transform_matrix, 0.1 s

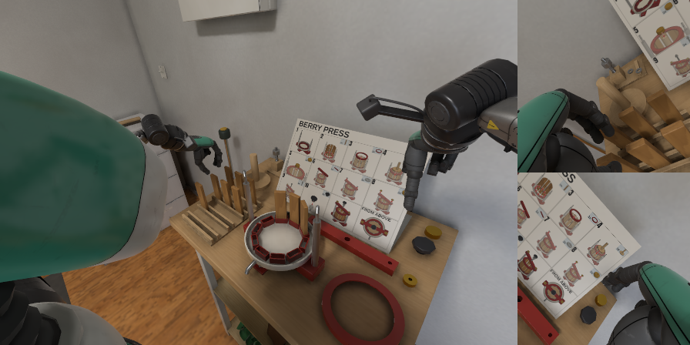R 559 -262 293, 0 0 -100, 100 -1 0, 96, tips 15 -12 123, 23 106 124, 6 106 125, -10 40 66, -21 39 60. L 596 266 198, 15 -1 -99, -98 15 -15, 27, tips 15 -26 124, 24 -68 126, 6 -68 125, -10 -40 66, -21 -39 60. Base. Camera 119 -205 580, 71 44 -54, 47 -88 -10
right matrix: 0.008 1.000 0.000 0.559 1.000 -0.008 0.004 -0.262 0.004 0.000 -1.000 0.293; gripper: 0.096; thumb: 0.015 -0.012 0.123; index: 0.023 0.106 0.124; middle: 0.006 0.106 0.125; ring: -0.010 0.040 0.066; little: -0.021 0.039 0.060
left matrix: -0.154 -0.977 0.146 0.596 -0.988 0.154 -0.008 0.266 -0.014 -0.145 -0.989 0.198; gripper: 0.027; thumb: 0.015 -0.026 0.124; index: 0.024 -0.068 0.126; middle: 0.006 -0.068 0.125; ring: -0.010 -0.040 0.066; little: -0.021 -0.039 0.060
base: 0.000 0.000 0.000

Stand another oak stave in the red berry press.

right matrix: 0.008 1.000 0.000 0.559 1.000 -0.008 0.003 -0.262 0.003 0.000 -1.000 0.293
left matrix: -0.241 -0.961 0.140 0.582 -0.971 0.240 -0.023 0.308 -0.011 -0.141 -0.990 0.183; thumb: 0.015 -0.025 0.124; middle: 0.006 -0.069 0.125
